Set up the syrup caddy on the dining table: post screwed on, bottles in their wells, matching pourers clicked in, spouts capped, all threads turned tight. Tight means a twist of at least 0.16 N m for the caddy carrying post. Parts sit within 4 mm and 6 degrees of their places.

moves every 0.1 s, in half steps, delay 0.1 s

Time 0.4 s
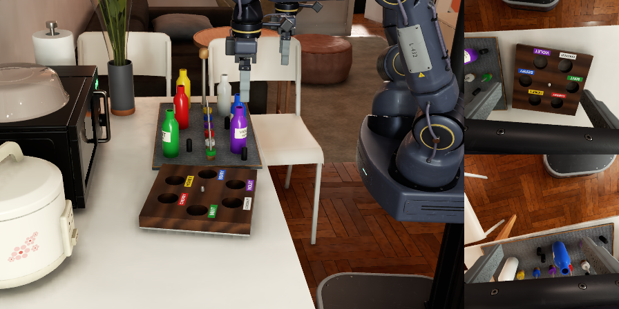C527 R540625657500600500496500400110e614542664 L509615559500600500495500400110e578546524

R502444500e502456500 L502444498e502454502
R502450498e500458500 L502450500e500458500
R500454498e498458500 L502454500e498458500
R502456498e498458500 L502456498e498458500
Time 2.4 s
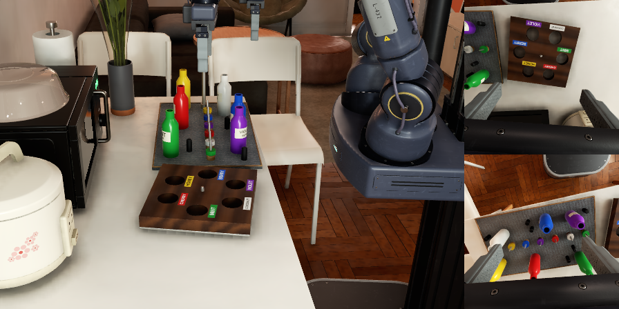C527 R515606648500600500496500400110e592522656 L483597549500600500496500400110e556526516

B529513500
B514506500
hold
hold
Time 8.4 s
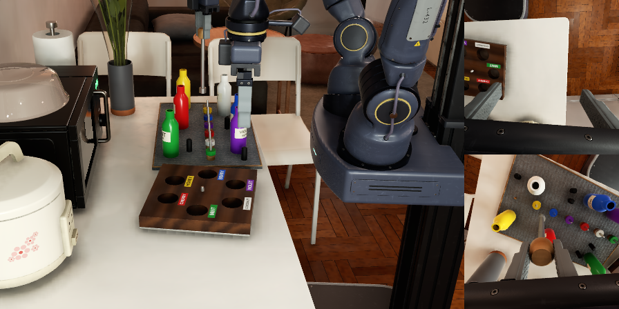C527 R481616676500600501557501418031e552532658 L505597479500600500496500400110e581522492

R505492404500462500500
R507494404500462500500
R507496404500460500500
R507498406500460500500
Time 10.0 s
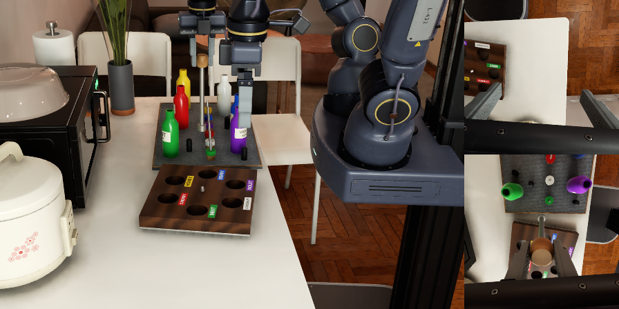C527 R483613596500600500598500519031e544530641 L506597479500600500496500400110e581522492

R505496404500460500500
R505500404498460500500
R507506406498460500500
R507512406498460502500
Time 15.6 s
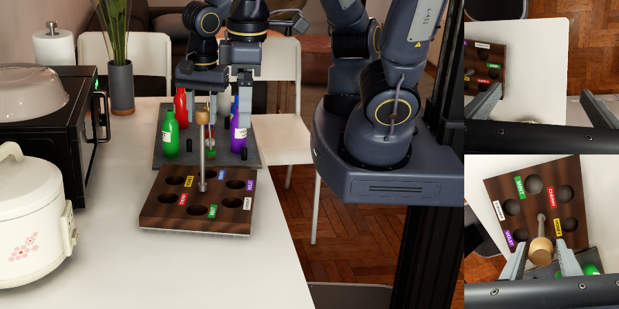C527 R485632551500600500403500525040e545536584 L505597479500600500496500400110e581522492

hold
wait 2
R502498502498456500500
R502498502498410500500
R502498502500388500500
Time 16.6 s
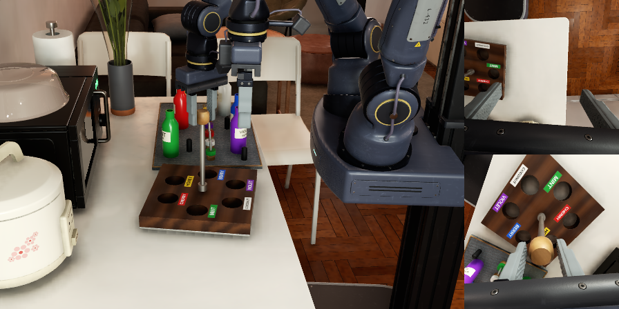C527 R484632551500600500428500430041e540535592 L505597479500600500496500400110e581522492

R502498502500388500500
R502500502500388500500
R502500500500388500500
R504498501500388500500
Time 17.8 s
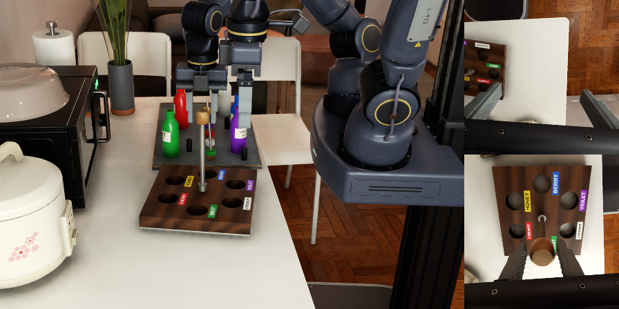C527 R484632551500600500600500507041e526541609 L505597479500600500496500400110e581522492

R502498500500388500500
R502498500500390500500
R504498503500386500500
R502500502500388500500
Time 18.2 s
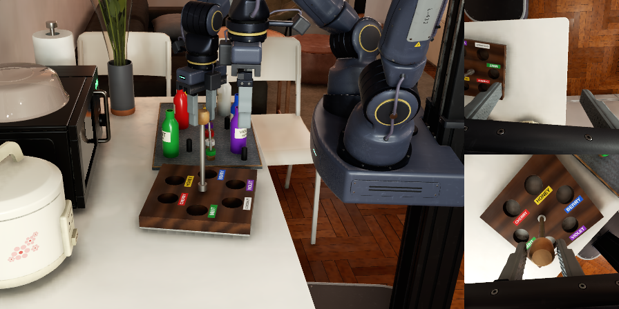C527 R484631551500600500571500571041e522544614 L505597479500600500496500400110e581522492

R502500502500388500500
R502500500500386500500
R502498502500386500500
R502498502500392500500
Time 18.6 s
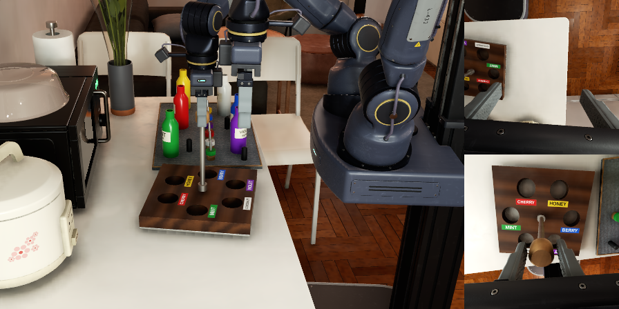C527 R484632551500600500487500599041e518549617 L505597479500600500496500400110e581522492

R504498503498400500486
R504498503498434500500
R502498502500472500500
R502500500500492500500
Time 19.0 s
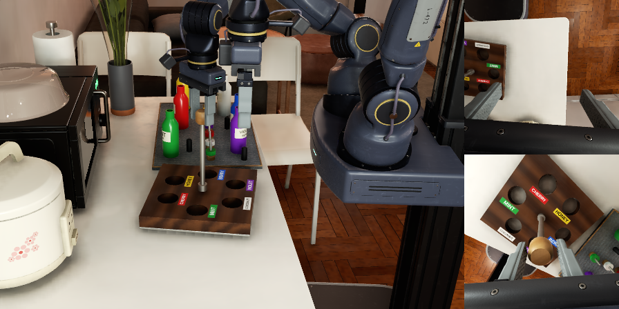C527 R485631551500600500436500576041e515552620 L505597479500600500496500400110e581522492

hold
hold
hold
hold
R500500502500546500500e503496496
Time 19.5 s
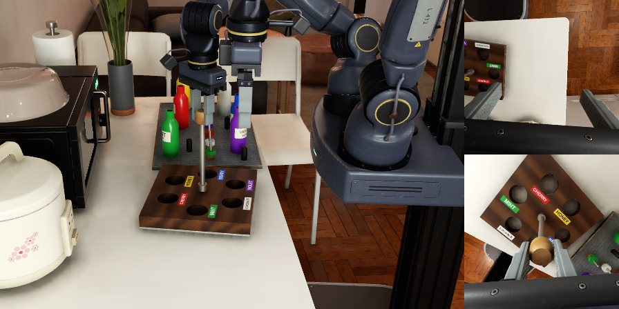C527 R485631551500600500433500574031e515553620 L506597479500600500496500400110e581522492

R500500502500590500500
R500500502500612500500
R500500502500614500500
R500500502500614500500
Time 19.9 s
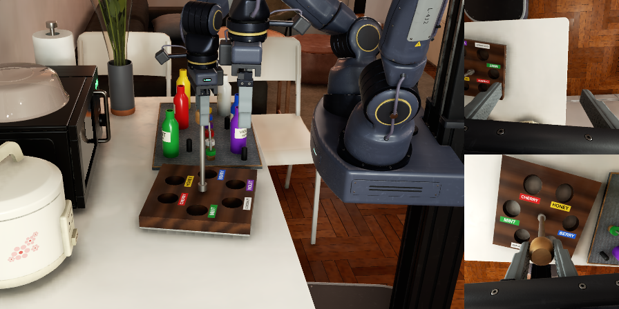C527 R485631550500600500487500599031e517550619 L506597479500600500496500400110e581522492

R500500502502616500500
R499500504502616500500
R499500504502616500500
R501500504502612500500
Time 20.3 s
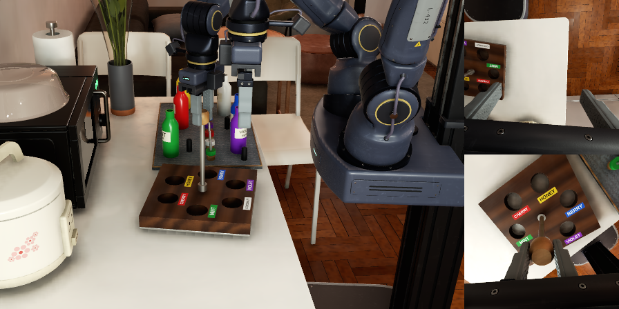C527 R485632550500600499564500577031e521545615 L506597478500600500496500400110e581522492

R501498504502614500500
R501498504502612500500
R501498504502616500500
R501498504502616500500
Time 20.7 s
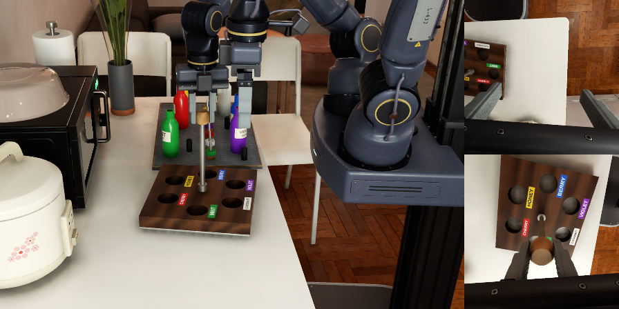C527 R485632550500600499600500507031e525541610 L505597478500600500496500400110e581522492

R501498504502614500500
R501498504500614500500e517490478
R502498502500614500500
R502498502500614500500
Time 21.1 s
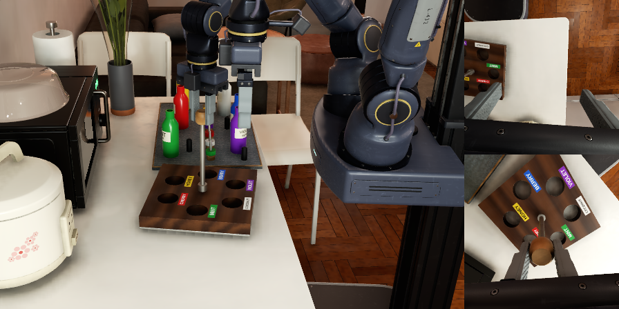C527 R485632550500600500573500432031e530539605 L505597478500600500496500400110e581522492

R502498502500612500500
R502498502500614500500
R502498502500614500500
R502498502500612500500
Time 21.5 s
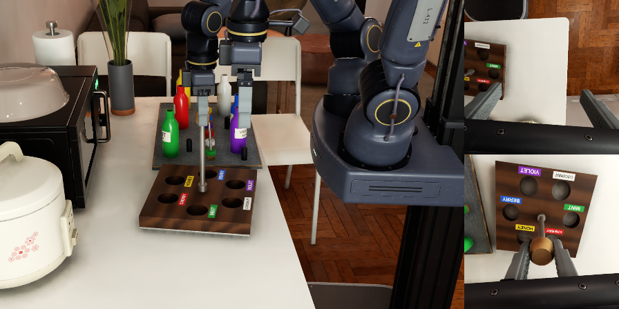C527 R485632550500600500501500400031e534537600 L505597479500600500496500400110e581522492

R502498502500612500500
R502498502500612500500
R502498502502612500500
R502498502502612500500
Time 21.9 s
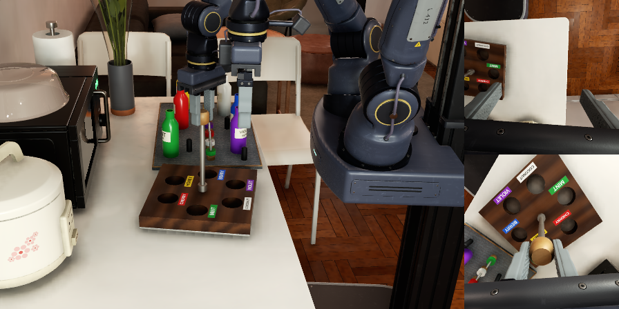C527 R485632551500600500427500431031e539535594 L505597479500600500496500400110e581522492

R502498502500612500500
R502498502500608500500
R502498502502598500510
R502498502502564500500
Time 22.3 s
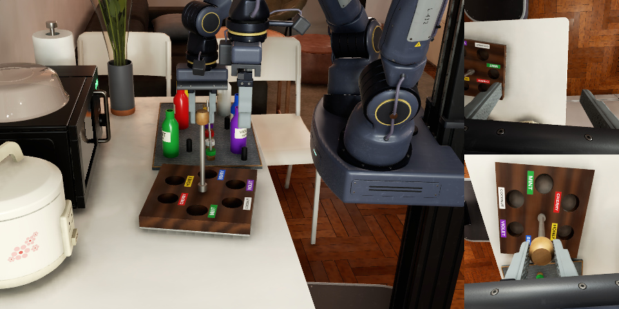C527 R485632551500600500400500503031e543536587 L505597479500600500496500400110e581522492

R502498502500530500500
hold
R502498502
hold
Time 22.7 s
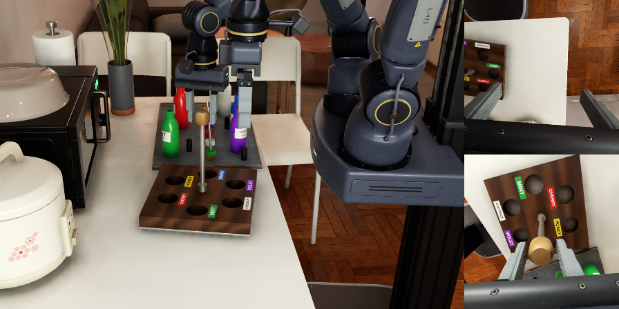C527 R484631551500600500403500525041e545536584 L505597479500600500496500400110e581522492

hold
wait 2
R502500502500456500500
R502498502500410500500
R502498502500388500500
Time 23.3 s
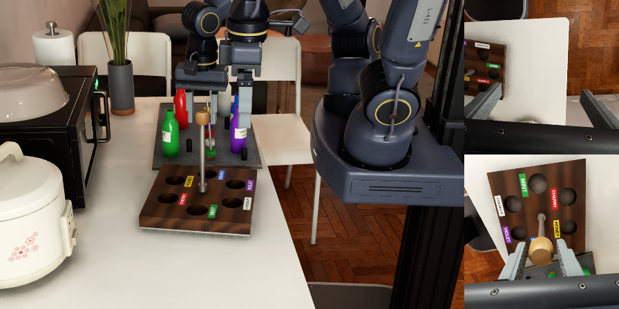C527 R485632551500600500400500504041e544536585 L506597478500600500496500400110e581522492

R502498502500388500500
R502498502500388500500
R502498502498390500500
R502500502498388500500
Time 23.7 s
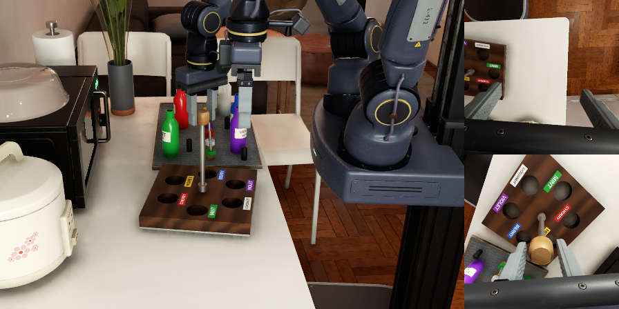C527 R484631551500600500428500430041e540536592 L505597479500600500496500400110e581522492

R502498502500388500500
R502498502500388500500
R502498500500386500500
R504498503500388500500
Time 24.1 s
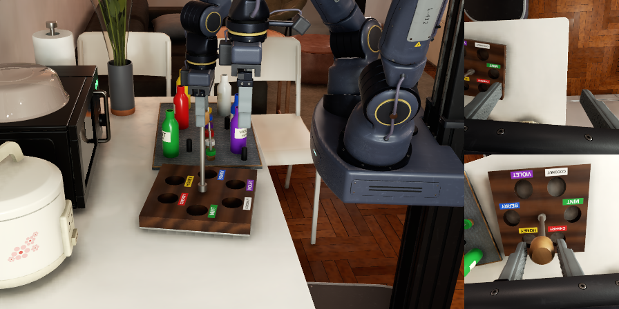C527 R484632551500600500501500400041e535536598 L505597478500600500496500400110e581522492

R504498503500388500500
R502500502500390500500
R502500500498388500500
R502498500498390500500
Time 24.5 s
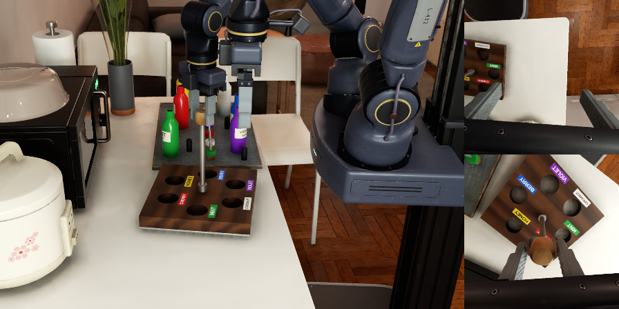C527 R484632551500600500574500433041e530538604 L505597479500600500496500400110e581522492

R502498502500388500500
R502500502500386500500
R502500502500388500500
R502498502500388500500
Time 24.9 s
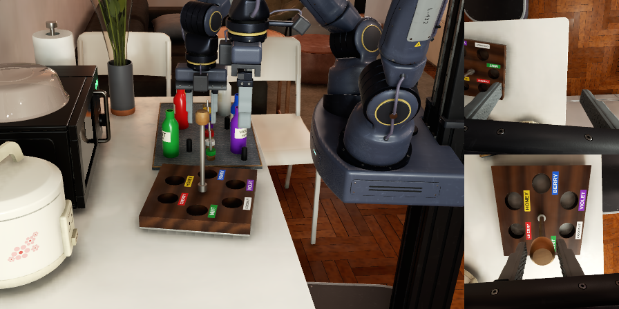C527 R484632551500600500600500507041e526541609 L505597479500600500496500400110e581522492

R504498503500386502500
R504498503500390500500
R502498502500390500500
R500498502498386500500
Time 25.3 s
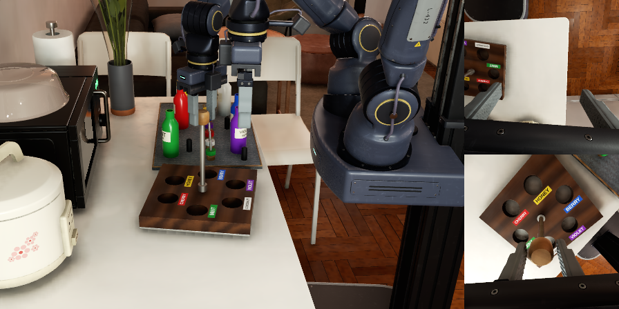C527 R485631551500600501563499577041e522544614 L506597479500600500496500400110e581522492

R502500502498388500500
R504500501500386500500
R504500501500386500500
R502498502500392500500
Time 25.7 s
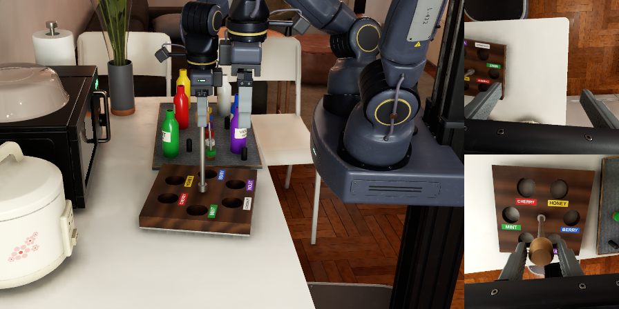C527 R485632551500600500487500599041e518549618 L505597479500600500496500400110e581522492

R502498502500400500486e480526517
R502498502500436502500
R502500502498472500500
R502498500498490500500
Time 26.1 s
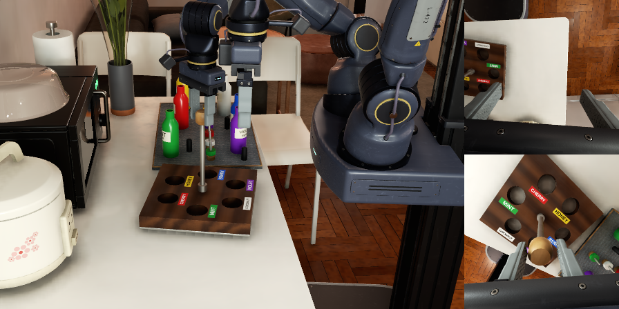C527 R484632551500600500434499576041e514553621 L505597479500600500496500400110e581522492

R502498502500498500500
hold
hold
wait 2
R502498502500546500500
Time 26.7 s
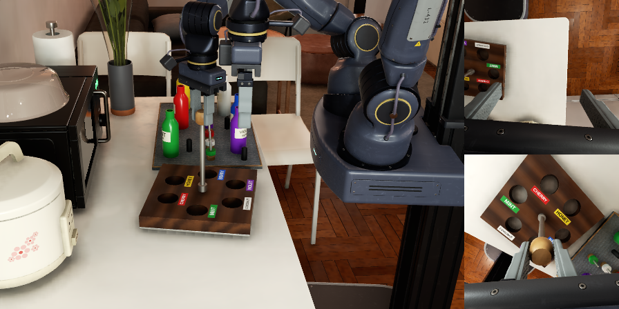C527 R485632550500600500433500574031e514554621 L505597478500600500496500400110e581522492

R502498502500590500500
R502498502502610500500
R502498502502614500500
R501498504502614500500
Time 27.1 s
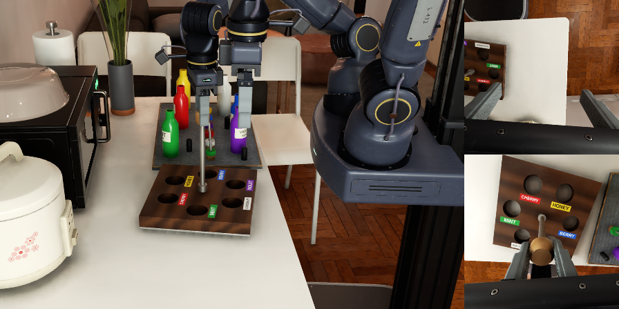C527 R485632550500600500487500599031e516550619 L505597479500600500496500400110e581522492

R501498504502614500500
R501498504502614500500
R502498502502614500500
R502498502502614500500
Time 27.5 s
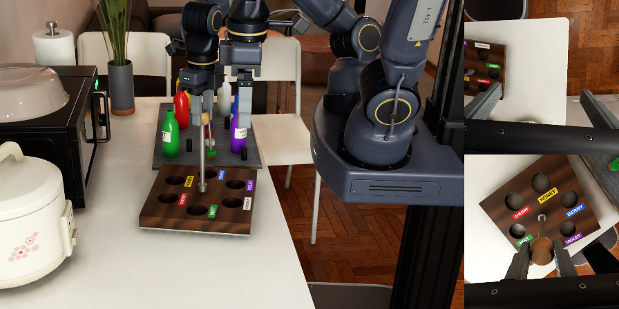C527 R485632550500600499564501577031e520546615 L505597478500600500496500400110e581522492

R502498502502614500500
R502498502502612500500
R502498502500612498500
R502498502500614498500
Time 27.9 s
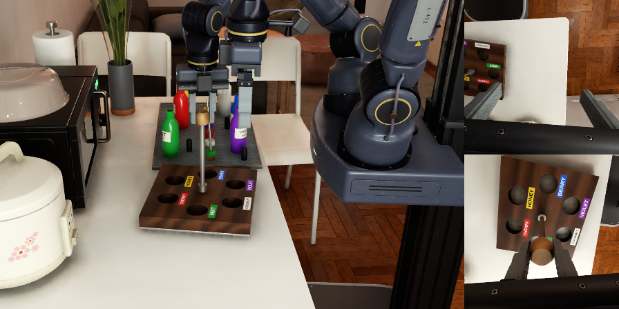C527 R485632550499600500600501506031e525541610 L505597479500600500496500400110e581522492

R502498502500612500500
R502498502500612500500
R502498502500612500500
R502498502500612498500
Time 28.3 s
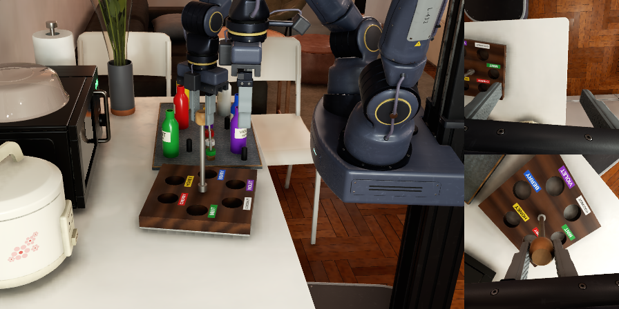C527 R485632551499600500573500432031e530538605 L505597478500600500496500400110e581522492

R502498502500612498500
R502498502500612500500
R502498502500612500500
R502498502500614500500
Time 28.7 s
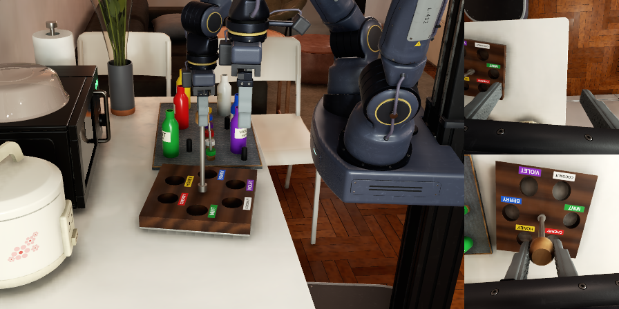C527 R485632551500600500501500400031e534536599 L505597478500600500496500400110e581522492

R502498502500614500500
R502498502500612500500
R502498502502614500500
R501496504502614500500
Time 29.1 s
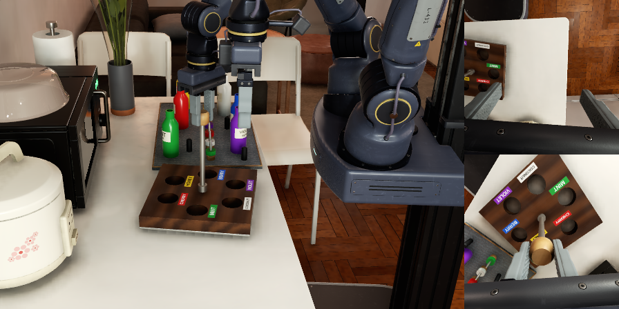C527 R485632550500600500436500424031e539535593 L505597478500600500496500400110e581522492

R501496504502610500500
R501496504500608500500e518502474
R502496502500600502510
R500496502502568502500
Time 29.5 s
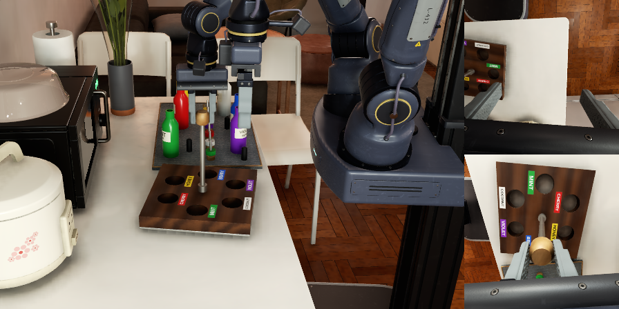C527 R485632550500600499400500503031e543535587 L505597478500600500496500400110e581522492

R499496504502530500500
hold
R502498502
R504500501
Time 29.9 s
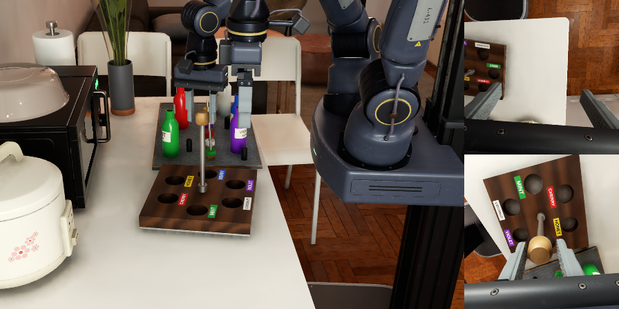C527 R484631551500600500403500525041e545536584 L505597479500600500496500400110e581522492

hold
hold
hold
R502498502500456500500
R502498502500410500500
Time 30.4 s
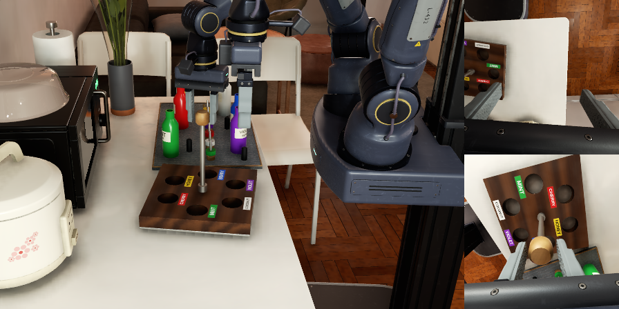C527 R484632551500600500403500525041e545536584 L505597479500600500496500400110e581522492

R502498502498390500500
R502500502498388500500
R502498502500386500500
R502498502500388500500
